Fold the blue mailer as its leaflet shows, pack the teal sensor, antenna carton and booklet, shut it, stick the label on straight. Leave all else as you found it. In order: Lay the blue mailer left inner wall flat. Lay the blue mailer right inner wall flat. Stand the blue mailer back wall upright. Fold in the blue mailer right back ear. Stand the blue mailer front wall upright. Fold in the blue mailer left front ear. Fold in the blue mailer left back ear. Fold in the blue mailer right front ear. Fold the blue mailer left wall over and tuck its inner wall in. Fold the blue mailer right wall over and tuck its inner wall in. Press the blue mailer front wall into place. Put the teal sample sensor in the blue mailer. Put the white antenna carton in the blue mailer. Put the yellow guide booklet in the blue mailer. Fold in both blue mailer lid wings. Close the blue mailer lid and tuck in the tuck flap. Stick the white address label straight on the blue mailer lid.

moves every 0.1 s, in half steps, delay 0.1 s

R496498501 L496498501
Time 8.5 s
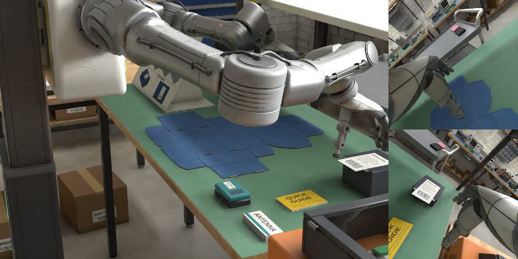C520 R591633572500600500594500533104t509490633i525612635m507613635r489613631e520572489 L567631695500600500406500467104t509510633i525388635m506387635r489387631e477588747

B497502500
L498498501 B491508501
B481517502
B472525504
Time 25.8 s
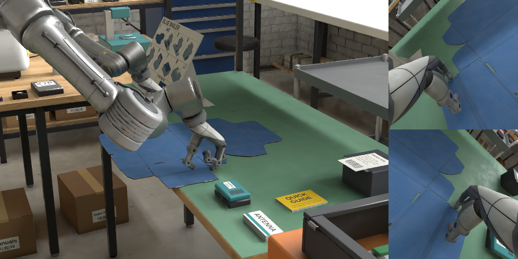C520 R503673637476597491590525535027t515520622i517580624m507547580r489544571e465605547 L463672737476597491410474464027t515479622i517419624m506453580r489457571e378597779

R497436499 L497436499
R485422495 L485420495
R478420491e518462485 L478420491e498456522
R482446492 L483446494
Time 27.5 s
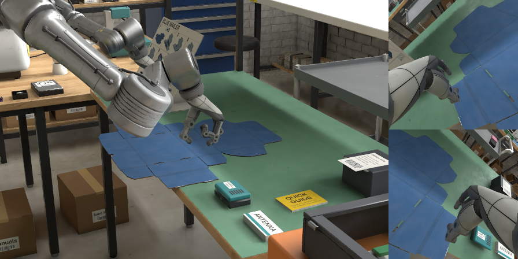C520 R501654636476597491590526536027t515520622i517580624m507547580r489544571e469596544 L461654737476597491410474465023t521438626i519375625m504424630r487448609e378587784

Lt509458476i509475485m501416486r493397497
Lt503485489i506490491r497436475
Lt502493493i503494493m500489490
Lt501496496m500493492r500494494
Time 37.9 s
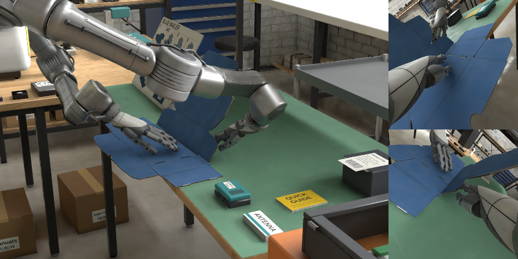C520 R528673645498600499450500587039t530604601i530654605m505666610r481656605e486587572 L457678672512599499401512506046t528404610i529345605m507339615r481344605e381626751

R524462404468512482500i499500500 L459504569t501496497m498496496
R516474430477508489500 L481506548499496498500t502493494e472482534
R509488462487504494500i500501499 L496504523t502492492
R505496485 Lt502491491
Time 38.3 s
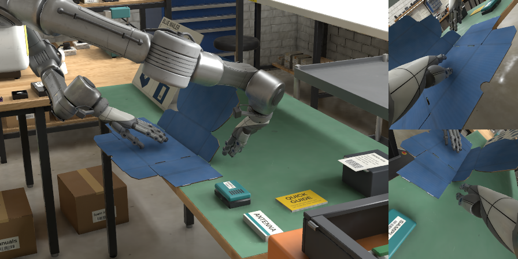C520 R534666624510597477461525589039t530604601i529654605m505666610r481656605e486575558 L448678684514599499401514502048t528403609i529345605m505334611r481344605e370622760

hold
Lt501496496
hold
hold
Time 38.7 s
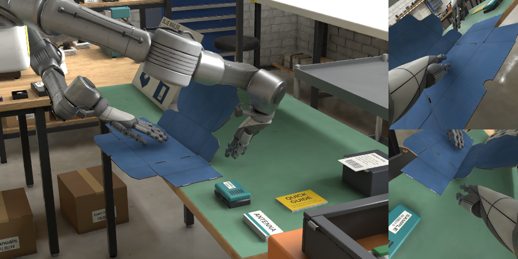C520 R535666623510597476461526588040t530604601i529655604m505666610r481656605e486575558 L448678684514599499401514502040t530396602i529345605m505334610r481344605e370622760

hold
R496498501
R496498501
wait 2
L495512498500498500500
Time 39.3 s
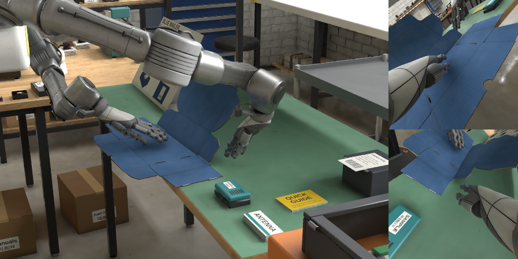C520 R534666623510597476461526588040t530604601i529655604m505666610r481656605e486575558 L448678684514599499401514502040t530395601i529345605m505334610r481344605e370622760

R497496503497500499500 L492526496500496500500
R486486520483504494500 L492528495500494500500
R476476539469508486500 L493520494500494500500
R468486557474508488500 L495514498t500501502m500501501
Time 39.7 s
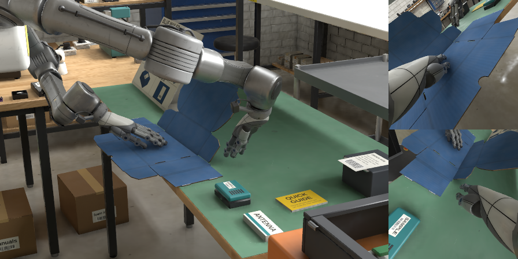C520 R532664626513593465465537586040t530604601i529655604m505666610r481656605e488573561 L448683683515599500401515498037t531392597i529345605m505333609r481344605e368625757

R467504559 Lm500501501
R467506536e505504519 Lt498505507m500502502
R464496507i500500499 Lt498507508
R456482486 L497506499t498507509m500503503
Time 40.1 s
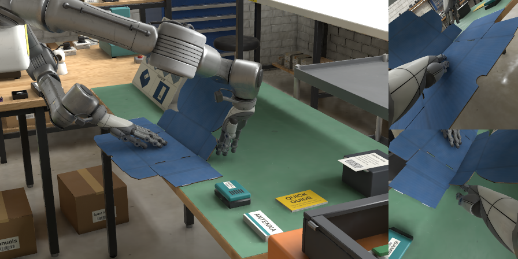C520 R526663634515591460468542585040t530604601i528655605m505666610r481656605e489573564 L448683683516599499401516498036t532391595i529345605m505332608r481343605e367625757

R446478482i501500499 Lt497509511
R445474484i501500500 Lm500503503
R447476490i501499501 Lt498509510
R451480501 Lm500503504
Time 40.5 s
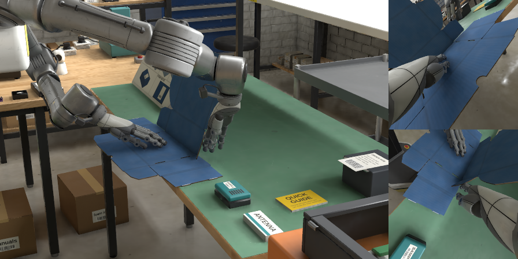C520 R517659631515591461468542585039t530604601i528654605m505666610r481656605e487570557 L448683683516599499401516498036t532391596i529345605m505333608r481343605e367625757

R453484511 Lt497509511m500503504
R452486514i502500500 Lt498507509m500504504
R450488514i502500500 Lt498508510m500504504
R449494517 Lt497510511
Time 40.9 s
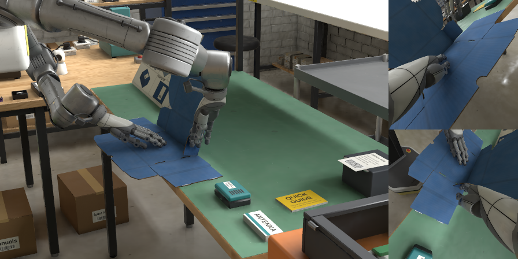C520 R506656633515591460468542585039t530604601i529653606m505665610r481656605e486569554 L448683683516599499401516498036t531392597i529345605m505334609r481343605e367625757

R452498520i501503498 Lt497511512m500504505
R451504523m501501499
R452506526i499501499 Lt497510511
R459508528i499500499 Lt497510513
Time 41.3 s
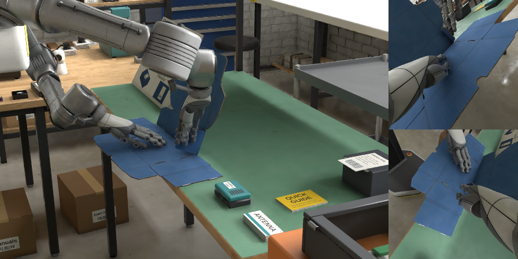C520 R496657637515591460468542585039t530604601i530655604m504664611r481656605e486572555 L448683683516599499401516498038t531394597i529345605m505334610r481343605e367625757

R469508531m501502498 Lt497512514
R485510535i499500500m501502498r500500501
R502514540i500500501m500501500 Lt497510512
R511514536r500501499e511506541
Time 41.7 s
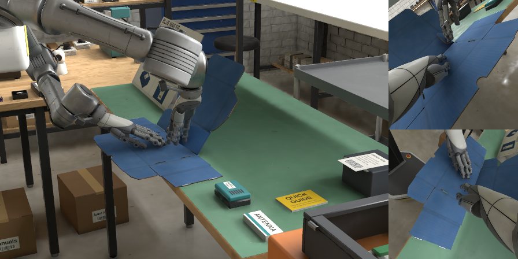C520 R493659644515591460467542585041t530604601i529656604m505667609r481656606e487576561 L448683683516599499401516498038t531393598i529345605m505335610r481343605e367625757

R511514528e508506533 L494510502502500506500
R507508519i500501499m500499500 Lt497513514
R502504506i500501498m500499500 Lt496514514m500503503
R496488484r500501499 Lt496514515
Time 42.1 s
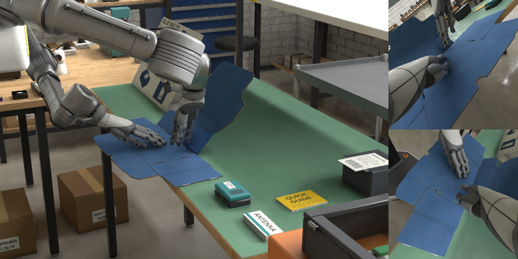C520 R494662648515591460467542585040t530604601i529656604m505665610r481656606e488577566 L448683683517599500401517498037t531393598i529345605m505335610r481343605e367625756

R492474462 L496508500
R492454450i500501498 L494504500t496517518
R492440450500502500500i500501498r499500500 L494498500t496515516
R494422455498504501500i500502497 L494488500
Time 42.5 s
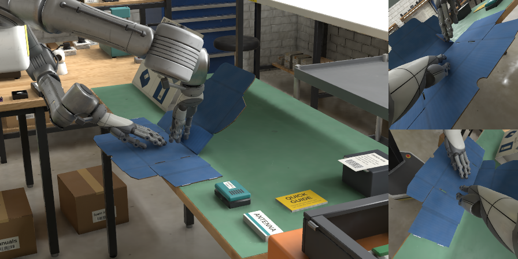C520 R493655641515591461467542585039t530604601i529653607m505665610r481657605e487573559 L448682683516599500401516497039t531395600i529345605m505336612r481343605e367625756

R497414463498506501500 L494482502t496515514m500499500
R497432475i501503497 L496484501m500498498e514490508
R495460487 L496490501t498508507m500498497
R497482497498502501500i501503496 Lt499502502m500497496
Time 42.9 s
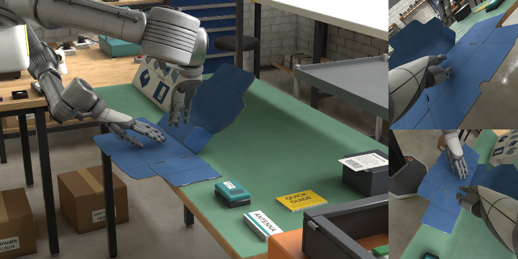C520 R493641634514591461470542586039t530604601i529654606m505665610r481657605e486563550 L447679683515599500401515498049t528406611i529345605m505336613r481343605e368624757

Ri500502497 Lt501497498m500497496
Ri500500499
Lt501495496
Ri500499501 Lt501495496
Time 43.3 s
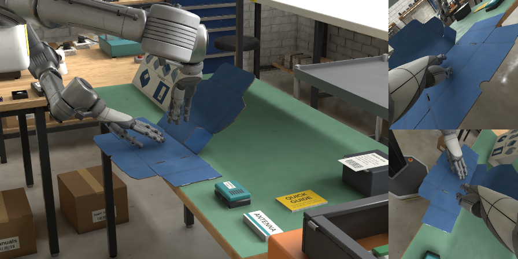C520 R493640634513591460470542586040t530604601i529655604m505665610r481657605e486561550 L447679683514599500401514498047t528404610i529345605m505337614r481343605e369624758

Lt501495495
Lt502494493m500497496
R499500498 L497498499
hold
